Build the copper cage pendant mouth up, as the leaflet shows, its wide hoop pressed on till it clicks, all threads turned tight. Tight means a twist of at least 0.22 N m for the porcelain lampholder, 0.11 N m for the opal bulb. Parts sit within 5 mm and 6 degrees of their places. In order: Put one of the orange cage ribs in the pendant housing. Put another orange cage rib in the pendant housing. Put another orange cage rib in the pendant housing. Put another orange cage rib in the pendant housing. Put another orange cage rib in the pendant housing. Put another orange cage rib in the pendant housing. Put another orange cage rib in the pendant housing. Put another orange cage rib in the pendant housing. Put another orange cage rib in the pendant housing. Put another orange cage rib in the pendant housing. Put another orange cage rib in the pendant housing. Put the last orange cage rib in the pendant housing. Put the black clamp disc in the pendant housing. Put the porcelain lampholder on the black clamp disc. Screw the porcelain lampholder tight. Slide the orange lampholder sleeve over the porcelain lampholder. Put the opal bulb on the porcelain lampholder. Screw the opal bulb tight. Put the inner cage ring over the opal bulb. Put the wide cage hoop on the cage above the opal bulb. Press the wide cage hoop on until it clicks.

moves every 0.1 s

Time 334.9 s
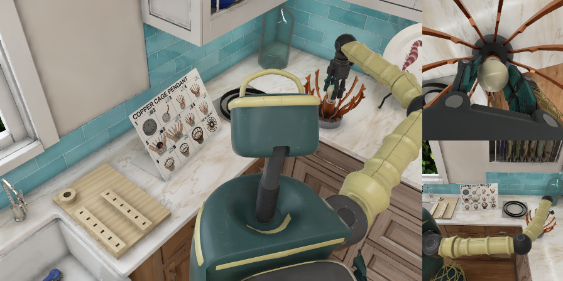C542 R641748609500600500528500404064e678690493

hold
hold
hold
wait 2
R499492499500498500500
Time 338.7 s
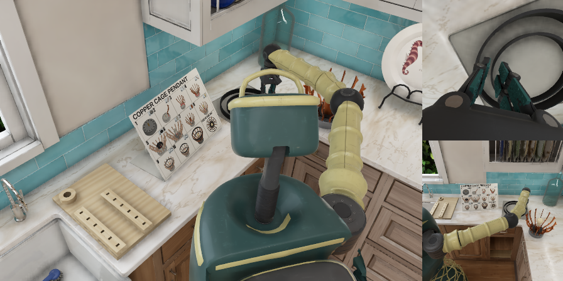C542 R572773633500600500401500483021e626706526

hold
hold
hold
hold
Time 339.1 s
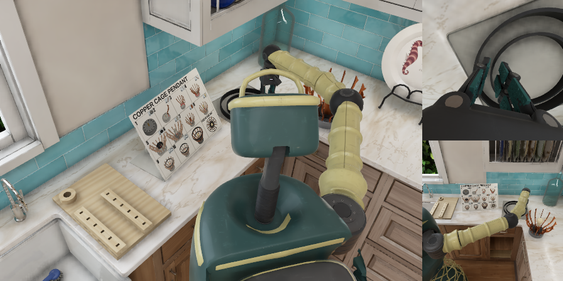C542 R572775633500600500402500482021e626706526

R499503500
R498507500
R498513499e500509500
R499516499e501510499
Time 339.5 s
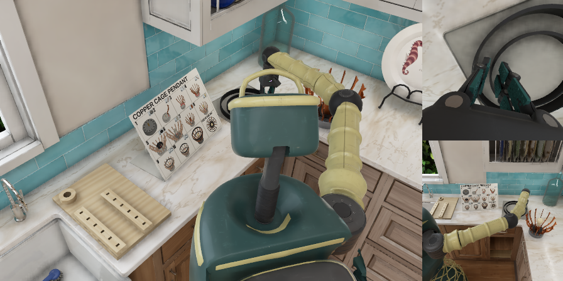C542 R572778633500600500402500482021e625708526

R500514500e500507499
R499508500e500504499
Re500503500
R499501499
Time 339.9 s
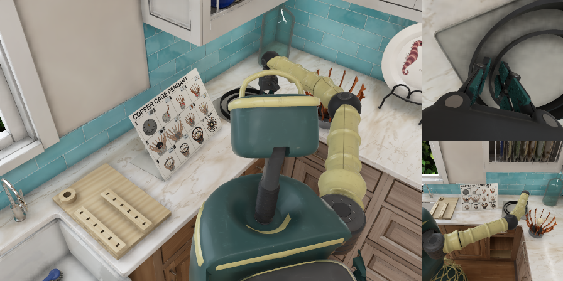C542 R571782633500600500402500482021e625711526

hold
R500500500500500500479
hold
hold
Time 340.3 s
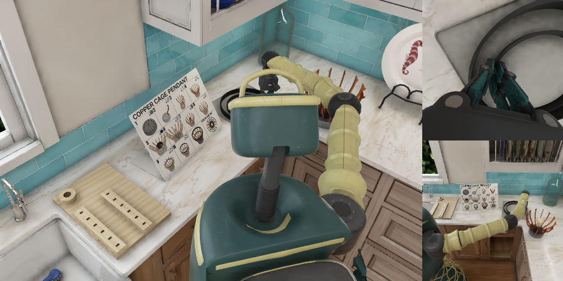C542 R572782633500600500402500482007e625711526

hold
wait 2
R499494499
R499488499
R499478499
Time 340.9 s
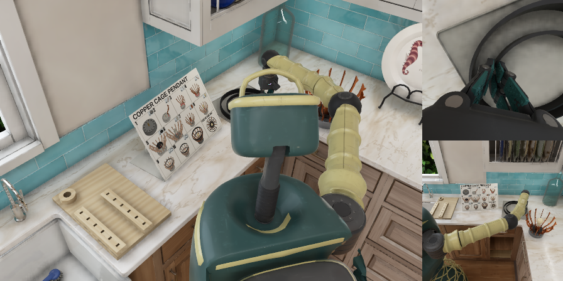C542 R572780633501600500402500482007e625710526

R500470499
R500468500
R499472500e500491499
R499480499
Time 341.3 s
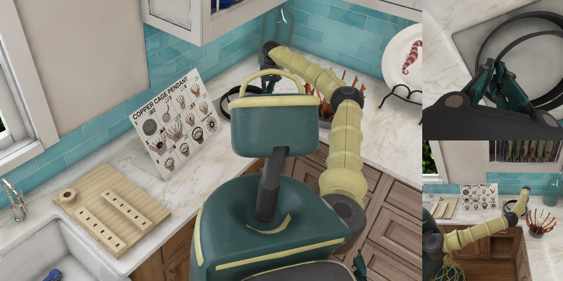C542 R572769633500600500402500482007e626704526

R500488499
R500493500
hold
hold
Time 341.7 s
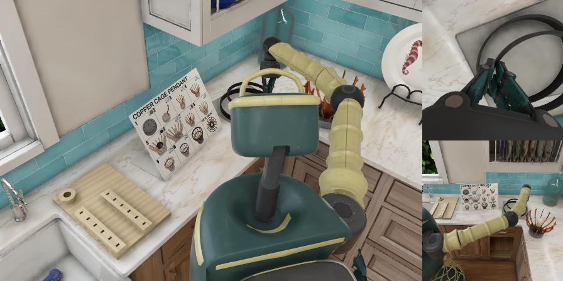C542 R572765633500600500402500482007e625703526

hold
R501496498500504501500
R503491497500509501500
R506484495500515501500
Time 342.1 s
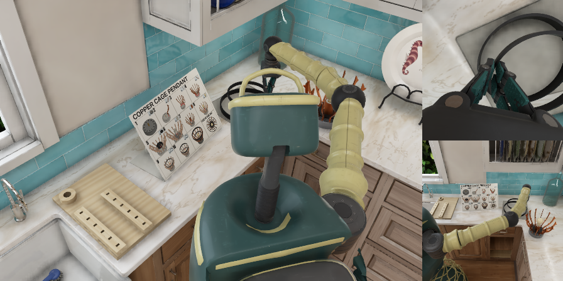C542 R572763633500600500401500489007e627702525

R509478492500522500500
R513471490500530500500e517487492
R516464488500537501500e520485491
R519460486500543501500e521481490
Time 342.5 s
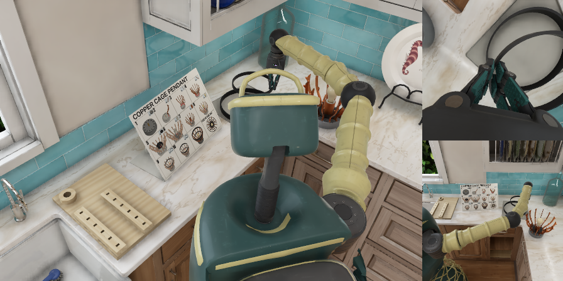C542 R578752629500600500405500532007e634696522

R521457485500547500500e521479488
R521457485499549500500e520480486
R522459484499550501500e520481487
R523463484500549501500e522482485
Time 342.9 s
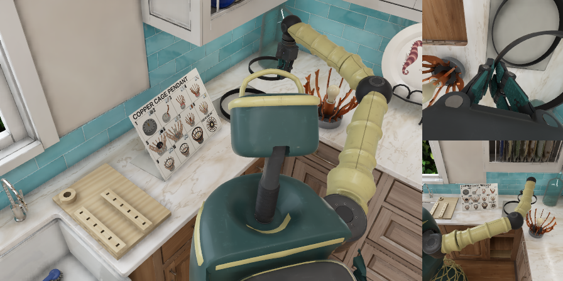C542 R587734623500600500451500587007e643687517

R525466483500549500500e522483484
R525471482500549500500e522487485
R525476482500549500500e524492483
R526484481500549500500e525494482
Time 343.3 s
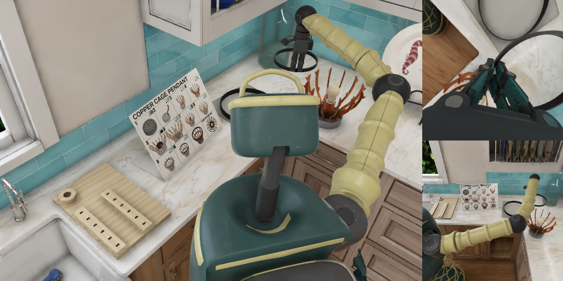C542 R599722616499600500523500597007e654681509

R527490481500549500500e525495482
R527496481500548500500e526498481
R526500482500546500500e525500481
R523507484500541500500e522504484
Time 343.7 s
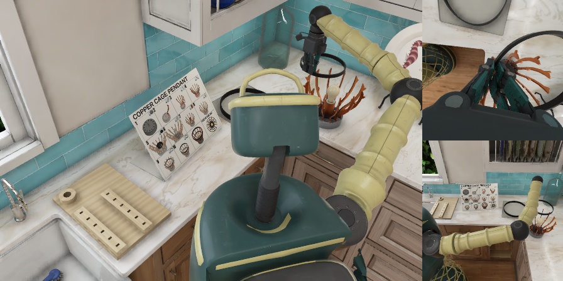C542 R611720608500600501582500557007e665680501

R519511486500534500500e519506486
R513516490500523500500
R507519494500514499500
R503517497500507499500
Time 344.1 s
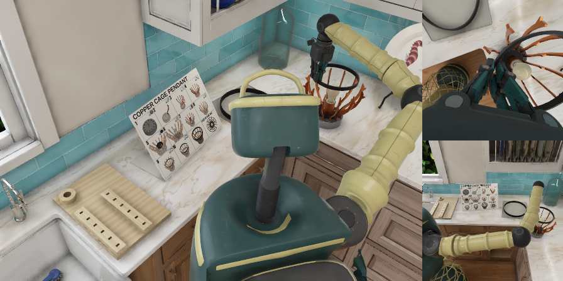C542 R618726604499600501597500522007e672683497

R500512499
R499506499
R499501499500500499500
hold
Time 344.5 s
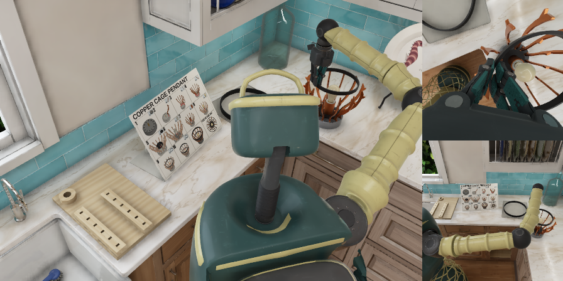C542 R618730604500600501598500520007e673684496

hold
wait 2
R499498499
hold
hold
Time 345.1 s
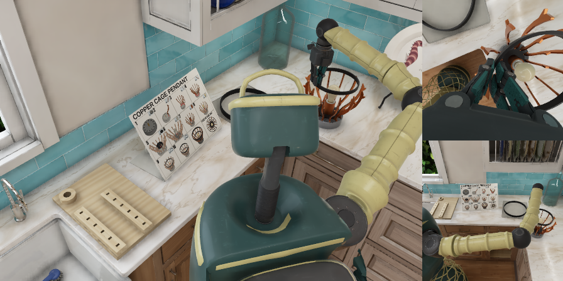C542 R618730604500600501598500520007e673684496

hold
R499502499
R500505499500501499500
R500510499
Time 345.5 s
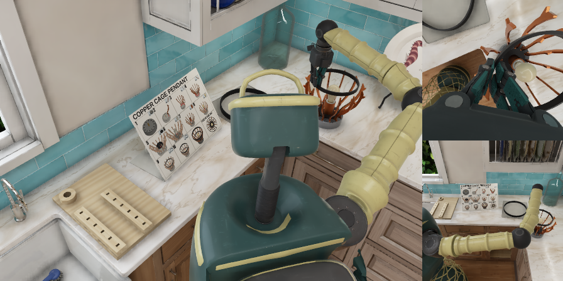C542 R618732604500600501598499520007e673684496

R499514499
R499519499e503509500
R500521500e504512499
R500522500
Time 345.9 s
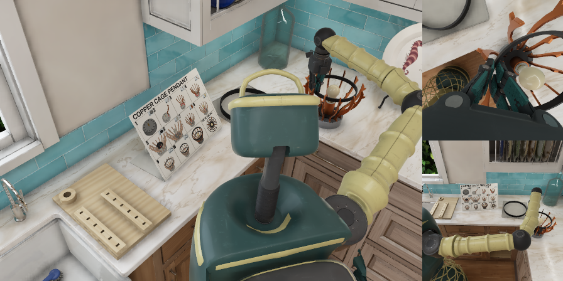C542 R618741604500600501598499520007e674688497

R499520499
R499517498
R499514499
R499509500
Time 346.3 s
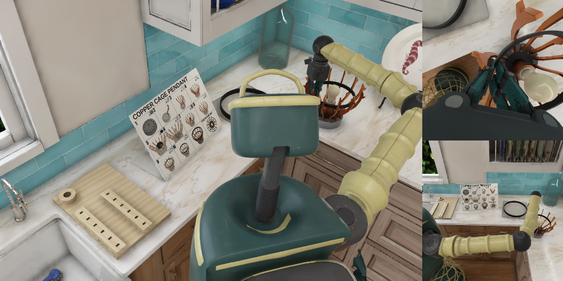C542 R618748604500600501598499520007e674690497

R499506500
R499505499
R499504499
R500502499
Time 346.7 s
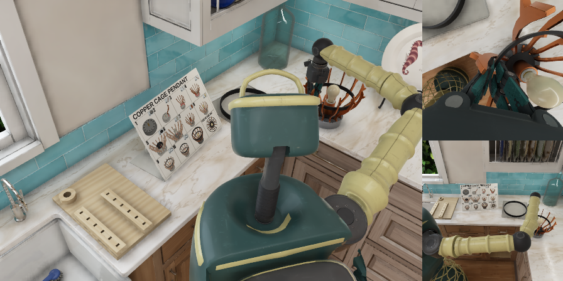C542 R618750604500600501598500520007e674691497

R500501500
hold
R499500499
hold
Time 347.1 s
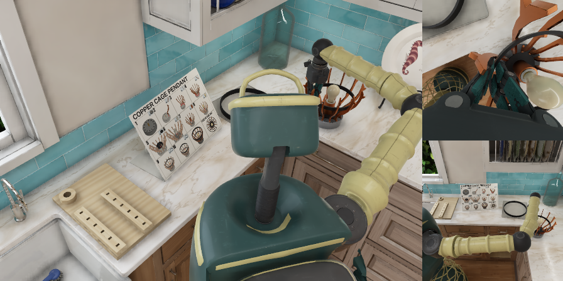C542 R618751604501600501598499520007e674691497

hold
R499499500500500501510
R499499500500500501507
hold
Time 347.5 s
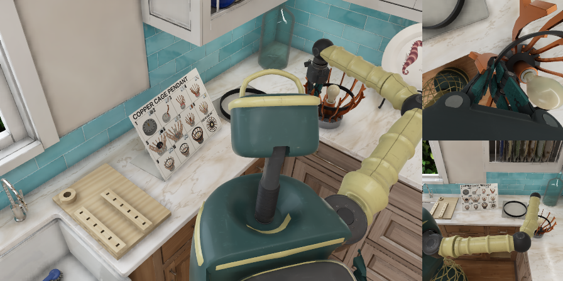C542 R618751604500600501598500520007e675691497

hold
hold
hold
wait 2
R499494499
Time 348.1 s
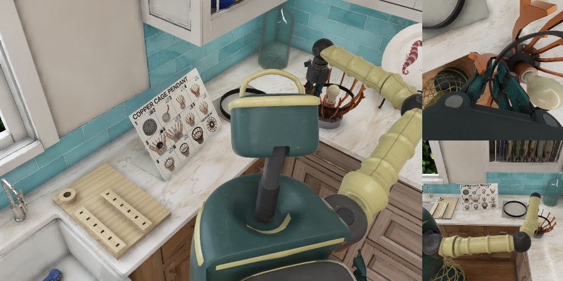C542 R618751604500600501598500520014e675691497

R499488499
R499484499e499497501
R499482499e499497501
R499481500e499494499
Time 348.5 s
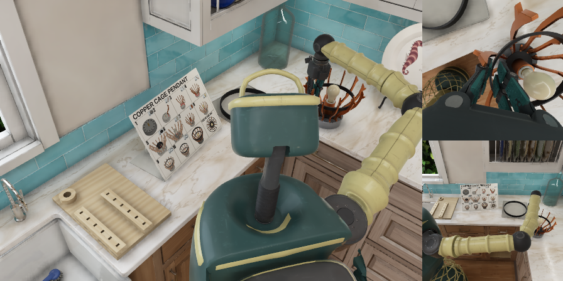C542 R618745603500600501598500520014e675690496

R499480500e498494500
R499479499
R499479499
R499478500
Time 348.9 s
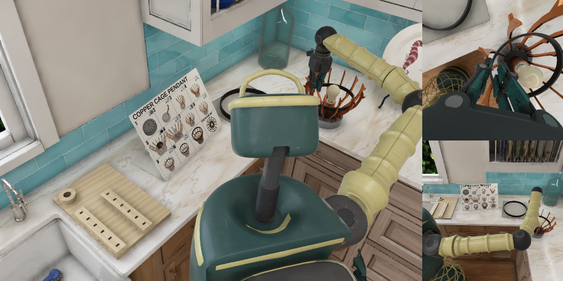C542 R618738603500600501598500520014e674686496

R498478500500499499512
R496479500500498499500
R492479500500497500500e495495503
R485480500500494500500
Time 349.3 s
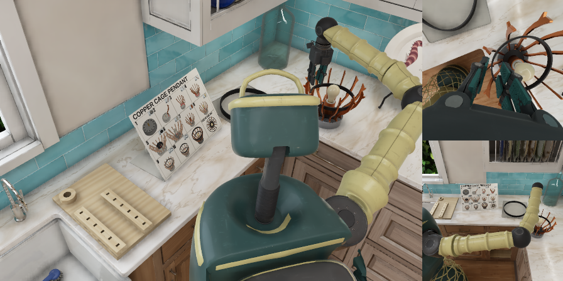C542 R616727604500600501597500522026e672683497

R478484500500490500500
R467493500500486500500
R457505498499482500500e484499513
R449518497499478500500e482505516
